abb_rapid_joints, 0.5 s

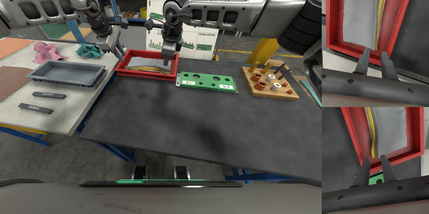R joints 99 15 -99 74 -95 72 -19, 575 -25 924, 33 9 -94, 93 -17 32, 24. L joints 102 34 -106 70 -77 65 -67, 610 187 924, 28 -19 -94, -94 16 -31, 24. Torso joints 343. Base. Head 0 55. Camera 112 0 1205, 58 0 -82, 0 -100 0
T_ROB_R: MoveAbsJ [98.8,14.6,-99.1,74.4,-94.6,71.6,-19.5], vmax, fine, tool0;
T_ROB_R: g_MoveTo 24.3;
T_ROB_L: MoveAbsJ [101.9,33.7,-106.5,69.7,-77.1,64.6,-66.8], vmax, fine, tool0;
T_ROB_L: g_MoveTo 24.3;
Set_torso [342.6];
Set_base [0.0,0.0,0.0];
Set_head [0.0,54.9];

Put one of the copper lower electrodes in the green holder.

T_ROB_R: MoveAbsJ [100.0,17.9,-98.9,79.2,-95.2,72.3,-11.7], vmax, fine, tool0;
T_ROB_R: g_MoveTo 38.3;
T_ROB_L: MoveAbsJ [101.5,35.6,-103.8,70.0,-73.0,65.6,-68.4], vmax, fine, tool0;
T_ROB_L: g_MoveTo 38.3;
